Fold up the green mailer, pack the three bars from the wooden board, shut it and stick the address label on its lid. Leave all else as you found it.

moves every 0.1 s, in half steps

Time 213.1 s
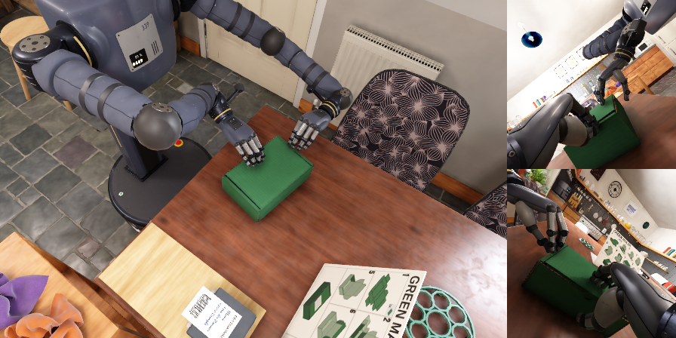C557 R516699389529590469562457435064t515508624i521587625m504587625r487586621l473587610e465627354 L549697402450570449550572548000t514458624i521448626m503444626r487453622l473451609e534669489

Rm500498500
hold
hold
R490476483487500488500t500505500i500494500m500495500r500495500l500495500
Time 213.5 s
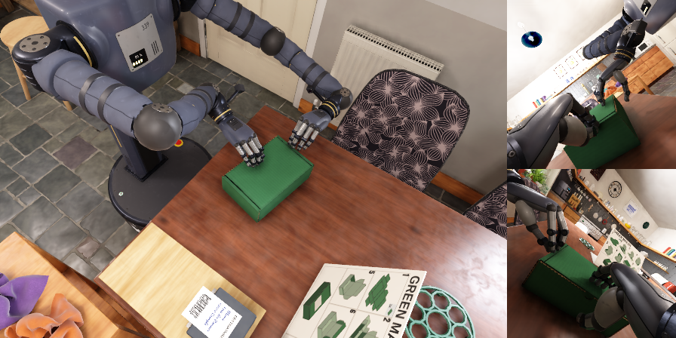C557 R516698389530590468562456435063t515508624i521585625m504586625r487586621l473588609e465627354 L549697402450570449550572548000t514458624i521448626m503444626r487453622l473451609e534669489

R477448464476498474500l500494500e498466499 L497518497
R462440443478494475500t500505500i500495500m500495500r500495500e481452478 L496496499507496498500
R449448425484494483500t500503500m500499500r500497500l499497500e454464441 L494472498509494496500
R442462411485494485500t500514499i500493500m500497500e426502410 L497456480513490489500
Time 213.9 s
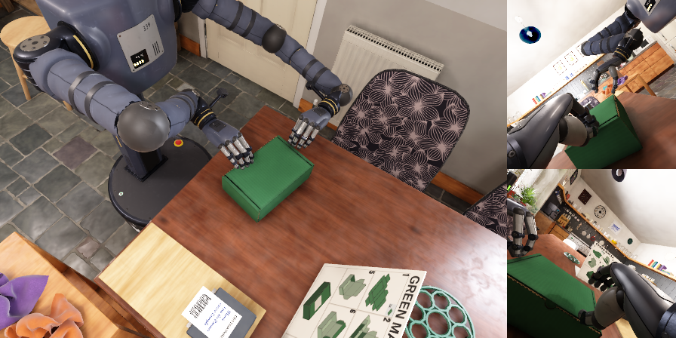C557 R508686375546578457555437446051t515514624i521579625m504581625r487580621l473581609e460620348 L549694401453573451550568553000t514458624i521449626m504449625r487454622l473451609e534668492

R440476404486492484500t500503500i500498500m500499500r500498500e407522403 L505452462519486483500t502493498i500505498m500502500r500496500l500496500
R442492398488492484500t500510499i500494500m500495500e391528407 L507460452524484480500t502492497i500506497m500502499
R446498397488494484500t500496500i500501500m500497500r500498500l500499500e374532410 L510468451523484479500t502491497
R448504398487494486500e353540417 L507482469514488487500t502490497i499507498m501502499
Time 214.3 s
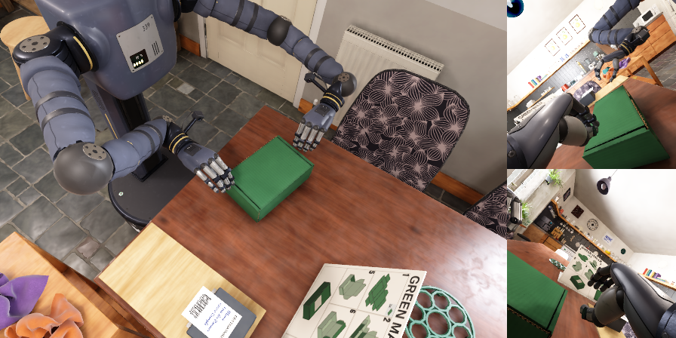C557 R496683353557567452550426455041t515521624i521575625m504577625r487578621l472580609e436625327 L551686392469586459552551568000t515457623i522449625m504450624r487450622l473447609e538660491

R448506398485492485500i500502500l500498500e334542432 Lt502490496i499508497m501502499e502494499
R446508399488492484500r500499500e326542455 Lt502489496m500503499
R448510398489494487500t500500501r500499500e322536474 Lt502488495i499509496
R450516396491496489500t500505500i500498500m500499500r500499500e335538497 Lt502487495i498510496m500504498
